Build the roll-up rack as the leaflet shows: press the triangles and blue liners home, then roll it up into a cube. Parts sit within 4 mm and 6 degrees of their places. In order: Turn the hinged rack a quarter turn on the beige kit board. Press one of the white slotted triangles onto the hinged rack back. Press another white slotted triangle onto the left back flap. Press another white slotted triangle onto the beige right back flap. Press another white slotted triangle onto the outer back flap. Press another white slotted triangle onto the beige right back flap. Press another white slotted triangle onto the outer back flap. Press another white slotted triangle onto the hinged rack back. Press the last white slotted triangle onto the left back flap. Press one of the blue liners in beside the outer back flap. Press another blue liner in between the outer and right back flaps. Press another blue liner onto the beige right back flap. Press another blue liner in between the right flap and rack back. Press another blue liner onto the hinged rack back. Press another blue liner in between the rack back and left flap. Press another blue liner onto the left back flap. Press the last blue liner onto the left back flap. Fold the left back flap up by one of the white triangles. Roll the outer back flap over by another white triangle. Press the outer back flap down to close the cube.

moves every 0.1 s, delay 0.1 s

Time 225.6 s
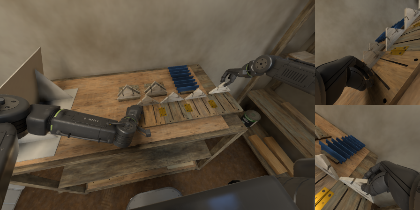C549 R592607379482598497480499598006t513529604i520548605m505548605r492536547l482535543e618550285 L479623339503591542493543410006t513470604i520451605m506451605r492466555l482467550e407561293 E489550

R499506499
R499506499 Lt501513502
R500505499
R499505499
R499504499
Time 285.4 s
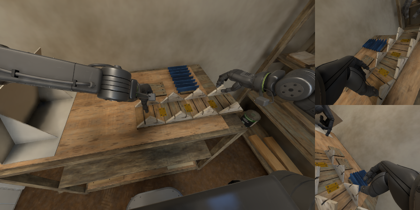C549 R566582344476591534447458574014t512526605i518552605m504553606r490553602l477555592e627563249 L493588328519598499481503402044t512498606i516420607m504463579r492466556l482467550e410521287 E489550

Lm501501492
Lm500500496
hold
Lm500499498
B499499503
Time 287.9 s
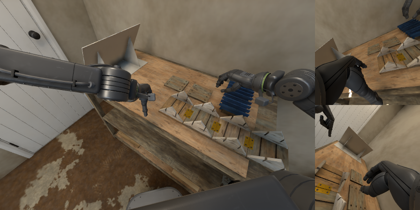C549 R566582344476591534447458574014t512526605i518552605m504553606r490553602l477555592e626563248 L492588328519598499481503402059t513511603i513414605m505464563r492466556l482467550e409521289 E489550

hold
hold
hold
hold
hold
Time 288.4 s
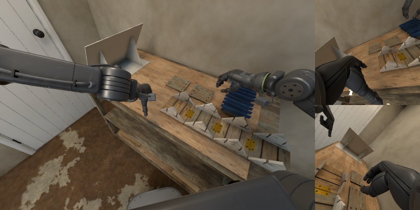C549 R566582343476591534447458574014t512526605i518552605m504553606r490553602l477555592e627563249 L493588328519598499481503402059t513511603i513414605m505464563r492466556l482467550e410520287 E489550

hold
E490500
E465501
E432501
E405501
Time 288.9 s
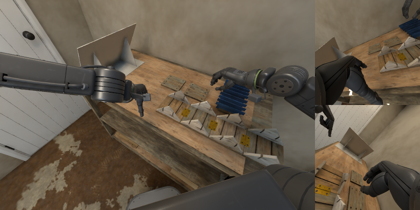C549 R557582348473591532441458570014t512526605i518552605m504553606r490553602l477555592e626563259 L485588327519598500489503401059t513511603i513414605m505464563r492466556l482467550e406520280 E485550

E394501
E405502
E434501
hold
hold
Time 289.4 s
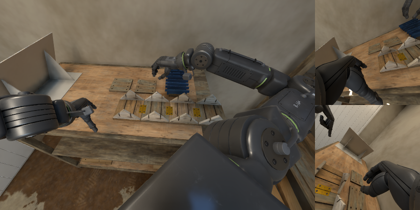C550 R499582362462591516416458535014t512526605i518552605m504553606r490553602l477555592e600563313 L445588310517598509535503406059t513511603i513414605m505464563r492466556l482467550e395520232 E457550

hold
hold
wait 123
R503501506499503499500 L500501503502503501500t500492501i500504500
R506503514498507498500 L501503508503506501500t500486501i500510500
R511506528496512497500 L502505516506512502500t499485501i499511500
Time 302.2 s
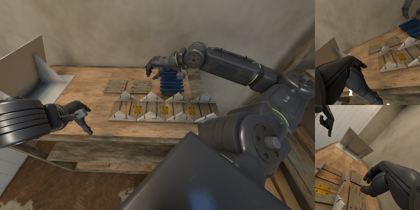C550 R495582362462591515415459533014t512526605i518552605m504553606r490553602l477555592e598563316 L442588309516598510537503407057t513509604i513416605m505464563r492466556l482467550e395521229 E456550

R516509540495517496500 L502508523508516503500t500488500
R519511548494520495500 L502509529510519503500t500488500i500508499
R521512552493522494500 L503510531511521504500t500487500i500511500
R522512554493523493500 L503510532511522504500t500488500i500512500
R522512555493523493500 L503510532511522504500t500491500i500512500e503516516
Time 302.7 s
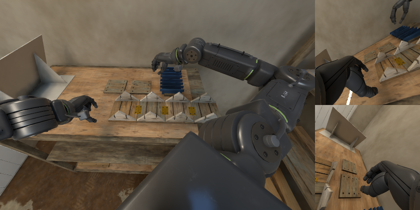C550 R502587378470594515423467555014t512526605i518552605m504553606r490553602l477555592e596560320 L443591319515597517515514402027t513488605i513432605m505464563r492466556l482467550e395527233 E456550

R522512555493524493500 L502511532511522504500t500491500i500512500e505514518
R522512555493524493500 L503510533512522504500t500490500i501512500e508512520
R522512555493524493500 L502510533512522503500t500491500i500506500
R522512555493523493500 L503510533512522503500t500496500i500504500
R522512555493523494500 L503510532512522504500t500497499i500505499
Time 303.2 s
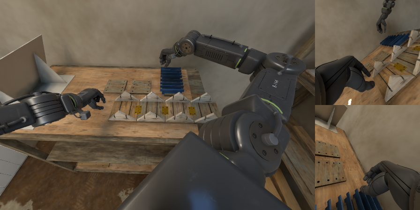C550 R512592402484598511444482581014t512526605i518552605m504553606r490553602l477555592e588554328 L445595333517595526483529406004t513473605i513449606m505464563r492466556l482467550e397531241 E456550

R522512555493523494500e463482526 L503512531512521504500t501487495i503515494m500500498r500500498l500500498
R522513555493524493500e456480528 L502520528510519503500t500499500i500501500m500500499r500500499l501500500
R521516553494523493500 L501530522508515502500i499496501m499500500r500500501
R518525545495519494500 L500538513505510502500m500500501r500500501l500500501
R513536533497514495500 L500541505
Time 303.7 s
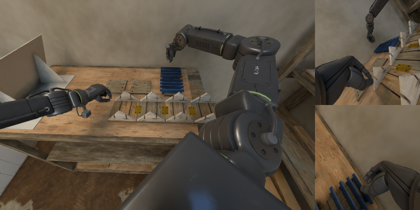C550 R521599425495600503472496596014t512526605i518552605m504553606r490553602l477555592e573547339 L446603346522591535455541420000t513469604i514454605m505464562r492466555l483467550e405536252 E456550

R508537519499509497500 L500537500
R504531508 L501530499
R502519501 L501518498
L501509498
L500502498
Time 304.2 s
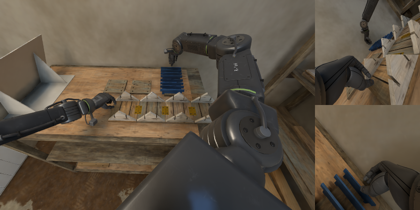C550 R525612434499600500485500599014t512526605i518552605m504553606r490553602l477555592e562549345 L446617348522591535451542423000t513470605i513451605m505463562r492466556l482467550e406548255 E456550

hold
hold
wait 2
R499503498
R499509497
R499514497499500500500
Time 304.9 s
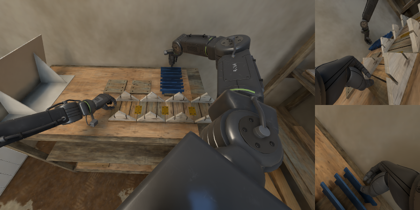C550 R525613434500600500485500599014t512526605i518552605m504553606r490553602l477555592e561550345 L446618348522591536452542423000t513470605i513451605m505463562r492466556l482467550e406549255 E456550

R499516497
R500515497
R500512498
R501508498
R500503498
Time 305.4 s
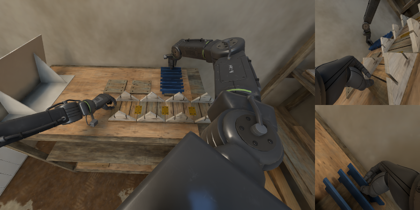C550 R525620433500600499485501599014t512526605i518552605m504553606r490553602l477555592e560552345 L446618348522591536452542423000t513470605i513451605m505463562r492466556l482467550e406549255 E456550

hold
Rt500503500i500497500m500496500r500497500l500497500
Rt500506500i500495500m500494500r500495500l500494500
Ri500494500m500494500r500494500
Rt500506500i500494500m500494500r500494500l500494500
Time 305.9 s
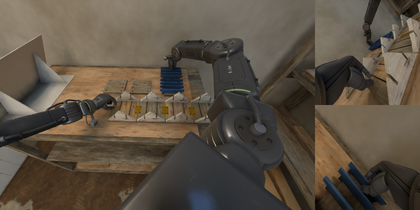C550 R525621433500600499485501599009t512528605i518550606m504550606r490551602l476552592e559553346 L446618348522591536452542423000t513470605i513451605m505463562r492466556l482467550e406549255 E456550

Rt500505500i500494500m500494500r500494500l500494500
Rt500503499i500498499m500499499r500493500l501493500
Rt501508497i500496498m500499499
Rt501512495i499493496m500499498
R500498498t501513495 L500500498
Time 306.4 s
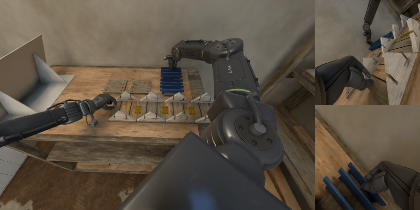C550 R525621433500600499485501599001t513531605i518546606m504545605r490542603l477543592e559553346 L446618348522591536452542423000t513470605i513451605m505463562r492466556l482467550e406549255 E456550

R500490498t501515495i499491496m500496498r500498499l500498500 L500505498
R500479498t501513496r500497498 L499511498
R500462498 L499513498
R501449496500499500500e509481496 L499512498
R504444490500496500500 L500510498
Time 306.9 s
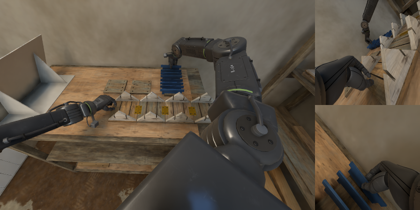C550 R525615433500600499485501599000t513533605i517546606m503544605r489540602l477540592e561551345 L446621348522591536452542423000t513470605i513451605m505463562r492466556l482467550e406552255 E456550

R509448481500491500500 L500507498
R516464469500485500500 L500505498
R522481460499480501500
R525493455499477501500
R526498453499476501500t500514495i500490496m500497499r500499500 Lt500504501
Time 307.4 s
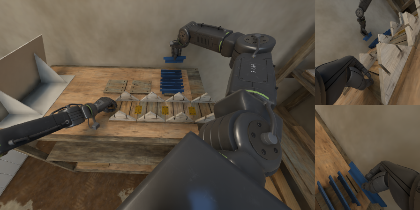C550 R529597426500600500471500596000t513533605i517546606m503544605r489540602l477540592e575547339 L446624348522591536452542423000t513468604i513451605m505463562r492466556l482467550e406554256 E456550

R525499452499476501500 L501502499t500505501
R525499452499476501500 L501502499
R526500452498475501500 Lt500506501
R526500451498475501500r501497499e527524467 Lt500507502
R526500451498475501500e523526467
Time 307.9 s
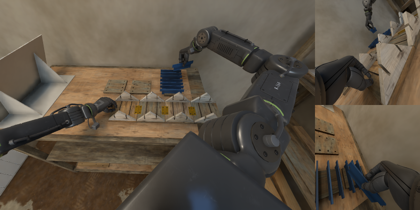C550 R539597406499600499441500580000t513533605i518546606m503544605r489541603l477540592e592557324 L445624348522591536452542423000t513468603i513451605m505463562r492466556l482467550e406554256 E456550

R526499452498475501500 Lt500507502
R526500452498475501500 Lt500508502
R526500452498475501500e517510469
R526500452499476501500e517502469 Lt500509502
R526499452499476501500e517494469
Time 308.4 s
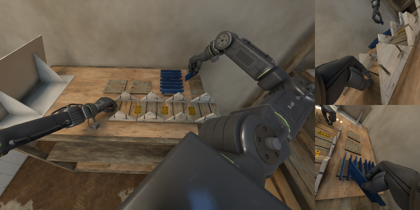C550 R550597386498600496416501555000t513533605i518546606m503544605r489541603l477540592e601566310 L445624348522591536452542423000t513468604i513451605m505463562r492466556l482467550e406554256 E456550

R526499452498476501500e516490469 Lt500510503
R526499452498475501500e515485469
R526499452498475501500e513483471 Lt500510503
R526499452498475501500e512477471 Lt500511502
R526499452498476501500e511465471 Le501503501
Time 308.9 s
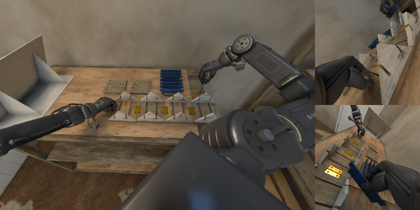C550 R561597367499600495403500523000t513533605i518546606m503544605r489541603l477540592e607563297 L445623349522591536452542423000t512468604i513451605m505463562r492466556l482467550e406554256 E456550

R526500453498476501500t499514495e509455472 Lt500512502e501502501
R523506457499478500500e505455478
R519514464499482500500e502462483 Lt500513502
R512519476499488500500e499472494
R507521487e498481501
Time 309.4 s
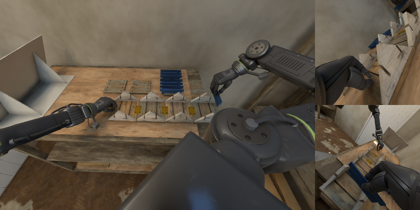C550 R570599349500600494400499490000t512533605i518546606m503544605r489541603l477540592e610548286 L445623349522591536452542423000t512469604i513451605m505463562r492466556l482467550e406554256 E456550

R503515495e498489504 Lt500514502
Lt500514503
hold
Lt500514503
hold
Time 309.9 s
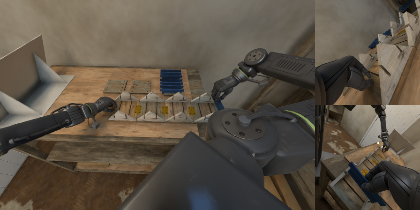C550 R572605345500600493401499485000t512533605i518546606m503544605r489541603l477540592e610542286 L445623349522591536452542423000t512469604i513451605m505463562r492466556l482467550e406554256 E456550

Lt501515502
hold
hold
R499499499 Lt500516503
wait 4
Lt500517502
hold
hold
R500503498503499500500
R500507497504498499500t499514495i499490496r501496498e500496498 Lt500517502
R500510497e499493501
R500509498501499500500e498492505 Lt500518502
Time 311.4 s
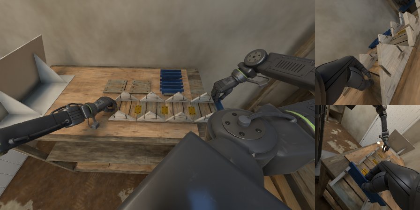C550 R572606345500600495401499484000t512533605i518546606m503544605r489541603l477540592e610542285 L445623349522591536452542423000t513470604i513451605m505463562r492466556l482467550e406554256 E456550

R499507498
R500505499
R500503500
R500501501
R499501500502500499500 Lt501517503
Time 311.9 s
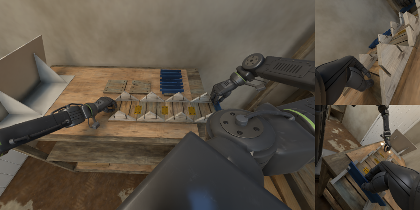C550 R572609345500600495401500483000t512533605i518546606m503544605r489540603l477540592e609541286 L445623349522591536452542423000t513470604i513451605m505463562r492466556l482467550e406554256 E456550

R499501498504500499500
R499503497506500500500 Lt501516503
R500504497506500500500
R500506497505500500500
R500506498
